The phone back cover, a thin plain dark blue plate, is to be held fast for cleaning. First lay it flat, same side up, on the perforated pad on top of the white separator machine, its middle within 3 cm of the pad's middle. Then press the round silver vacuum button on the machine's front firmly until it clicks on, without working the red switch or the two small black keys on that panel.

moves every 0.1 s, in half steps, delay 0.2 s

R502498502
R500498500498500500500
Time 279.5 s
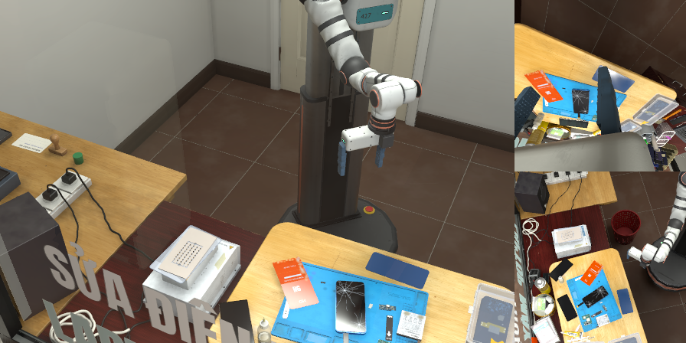C541 R572773573500600500595500530096e562739636

R496496492494498502500
R491492475488494505500
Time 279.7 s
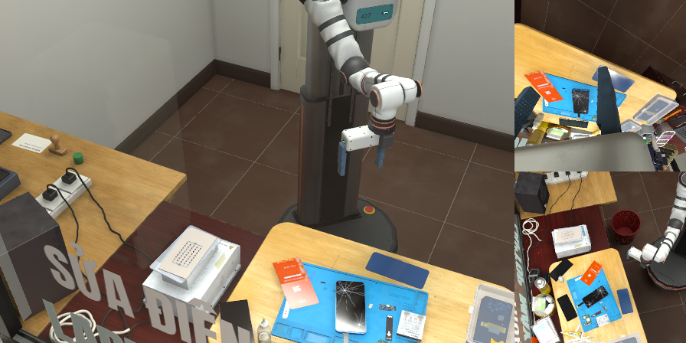C541 R572773573500600500595500530096e562739636

R484486457480490507500
R476478438471486510500
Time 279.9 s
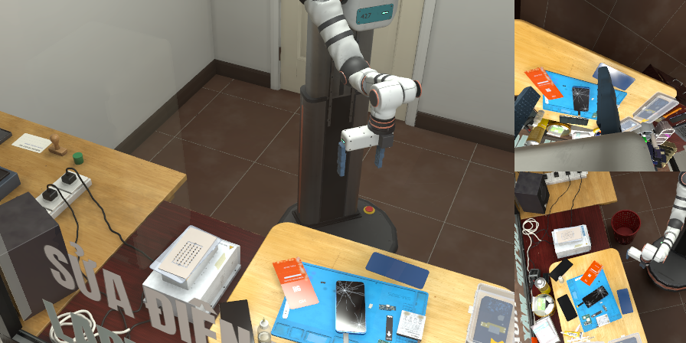C541 R571772571499600497595502531096e562739636

R466468422463482518500
R457452407454476525500
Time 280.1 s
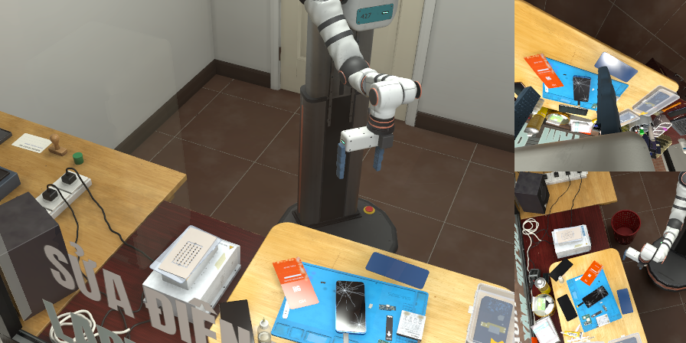C541 R569771565497599488593507535096e562738635

R452432395448470531500
R444410389446466541500
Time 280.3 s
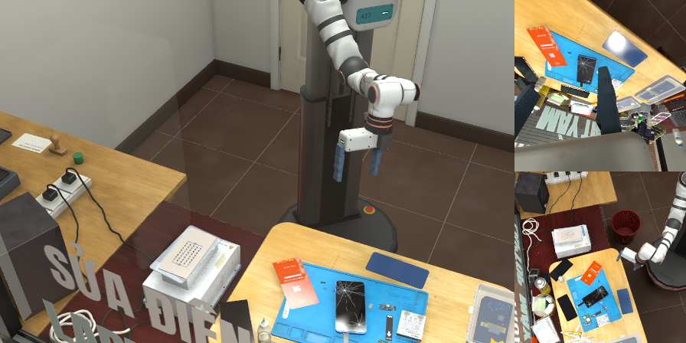C541 R565767556491596474589520541096e561737633

R443386384443462553500
R446362387440458567500
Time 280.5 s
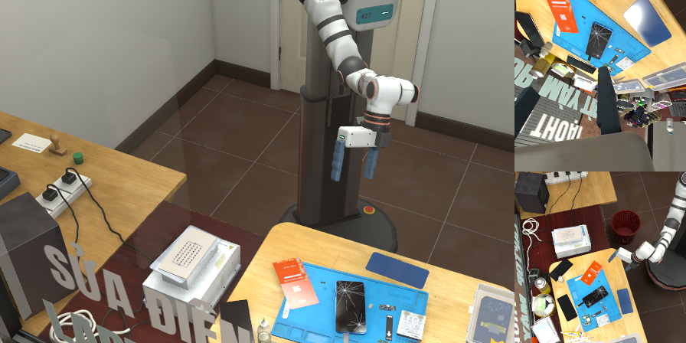C541 R559759543483587454580539546096e560736631

R454336397439456579500
R469318410441458591500
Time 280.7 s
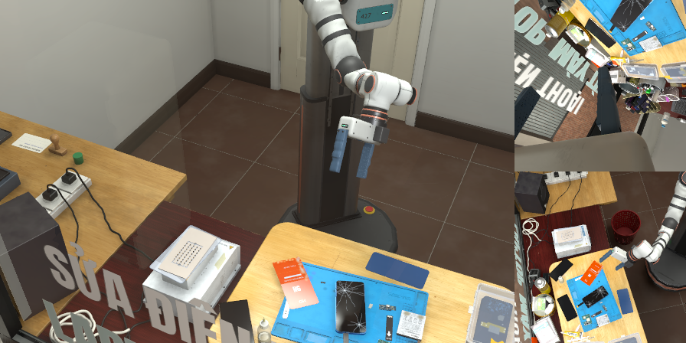C541 R553746530474571434561564546096e558734628

R490308425444460599500
R513312443446462603500
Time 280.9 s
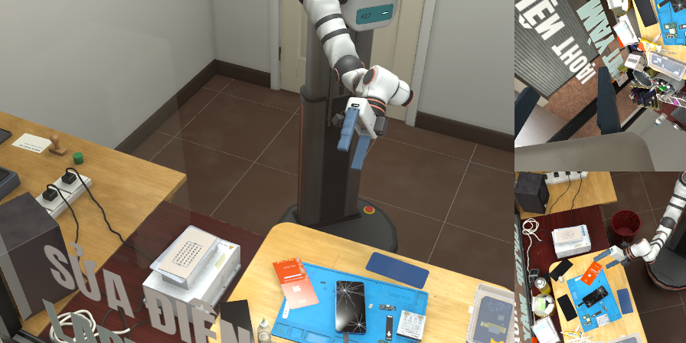C541 R548727519468546417530588537096e556731625

R538330458448462599500
R564358468454462594500
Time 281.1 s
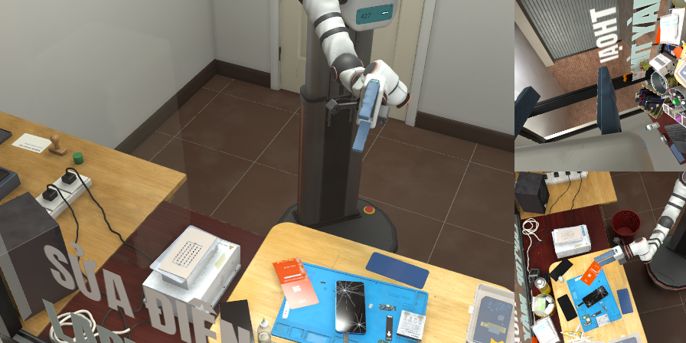C541 R548706511469516406489597520096e555728622

R583390479461460586500
R597426488469454582500
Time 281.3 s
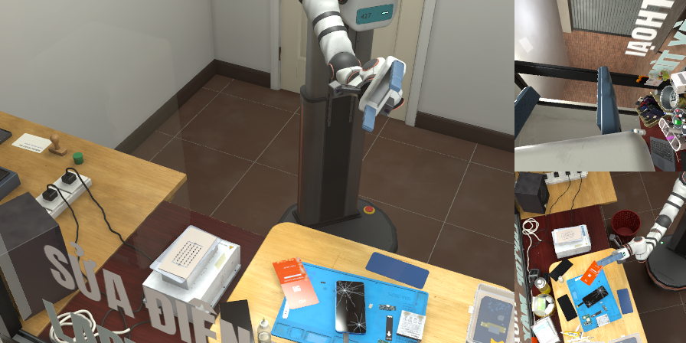C541 R553689506482489402452588499096e552726619

R600460496475452581500
R598494506483452577500
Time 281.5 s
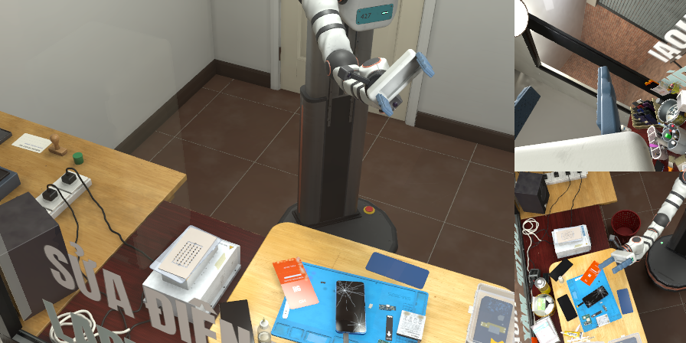C541 R562679504502474403428567480096e550722616

R588526511494452574500
R573558516504454568500
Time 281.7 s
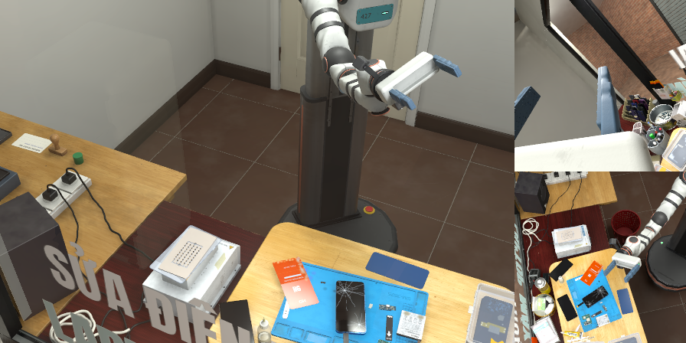C541 R573676503527471408417541462096e548718614

R555580523512456563500
R537596526521458559500
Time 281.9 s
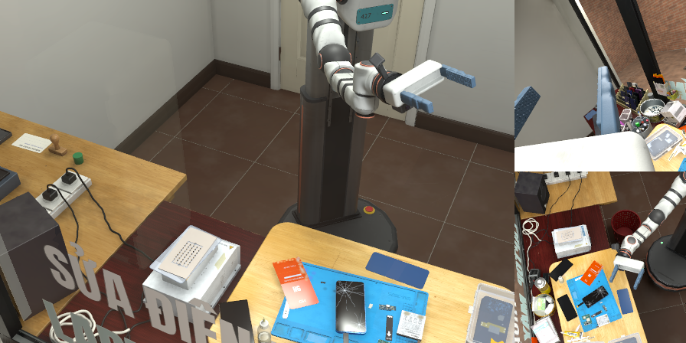C541 R584682504553484417417512445096e543714611

R516604531527462552500
R500604536531468546500
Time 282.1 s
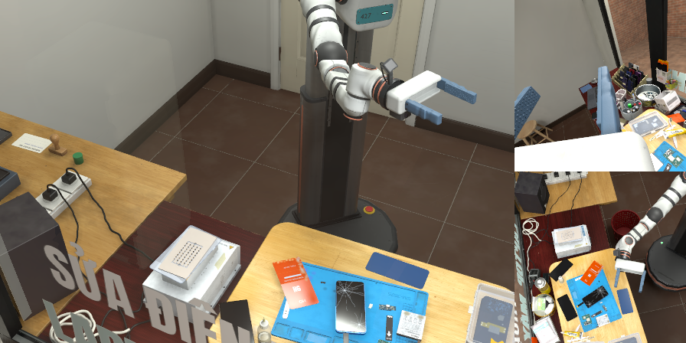C541 R587690506564498423423501436096e542712611

R486598539534474540500
R480584541532478534500
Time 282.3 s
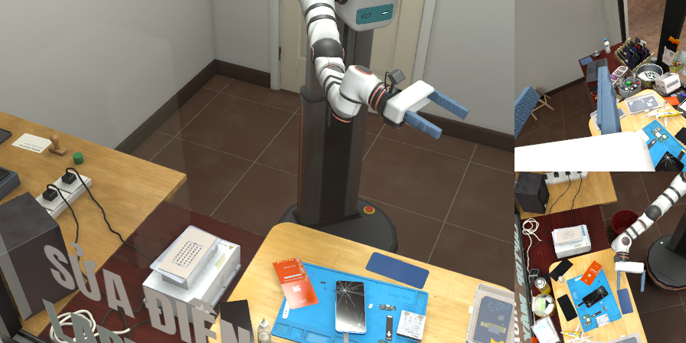C541 R588702509572518433432494427096e539709610

R478570539528482528500
R480554535525488521500
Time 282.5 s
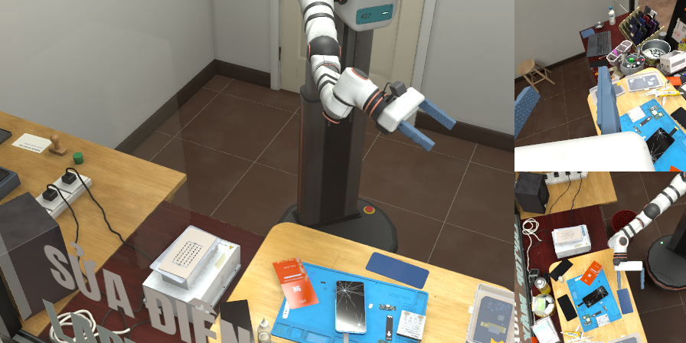C541 R586712513573536442440495420096e537707609

R482538529519492517500
R489524521511494511500
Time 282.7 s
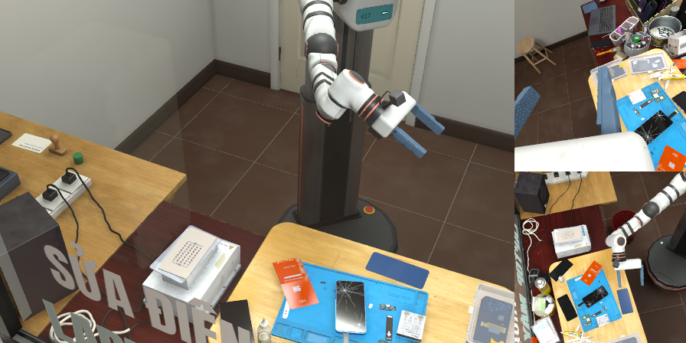C541 R584719516573548451445497416096e535705608

R495510512506498504500
R500502506
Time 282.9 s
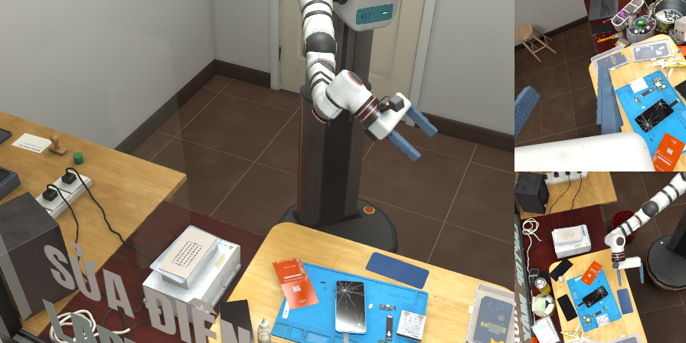C541 R582723519571554456448499415096e534704608

hold
hold
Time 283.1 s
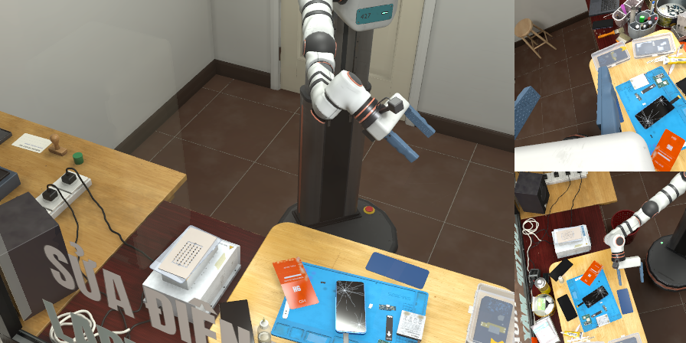C541 R581724519571556457448500415096e534704608

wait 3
R502498508
R504496508
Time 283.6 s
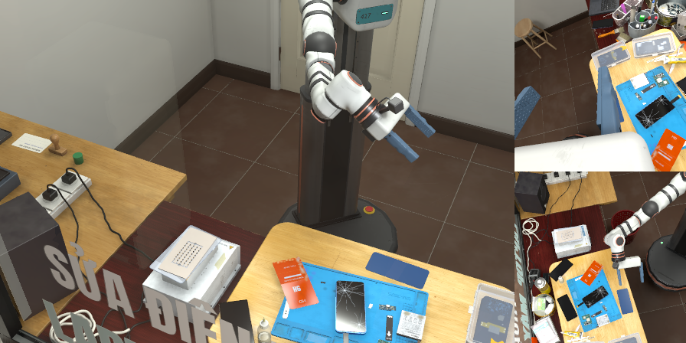C541 R581724519571556457448500415096e534704608

hold
R502498504
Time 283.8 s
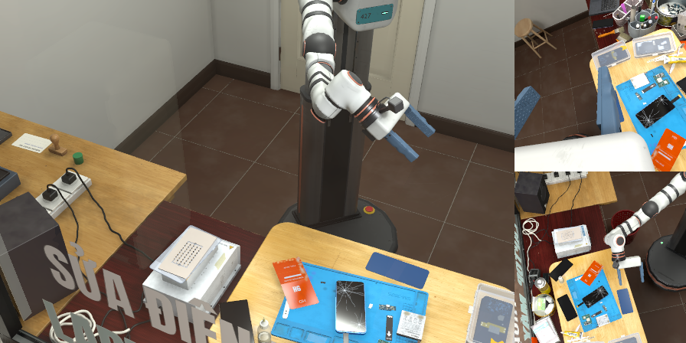C541 R581724520571556457448500415096e534705608

hold
hold
R502500504
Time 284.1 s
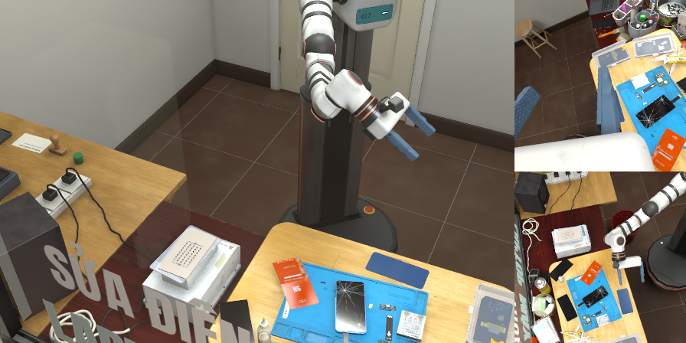C541 R582724520571556457448500415096e534705609

R502506504e500504500
R502514504e500512498
R502522504e500522498
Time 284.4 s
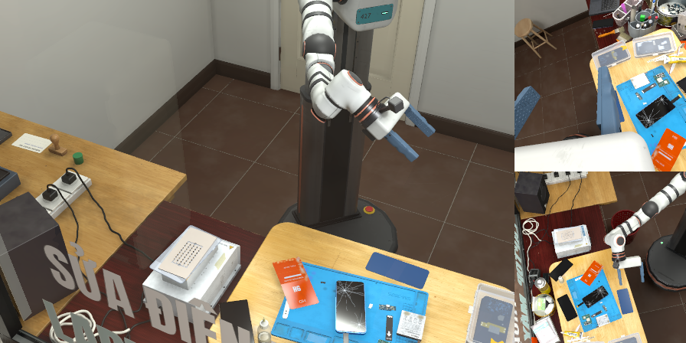C541 R582724520571556457448500415096e534705609

R502528504e500528498
R502532504e500532498
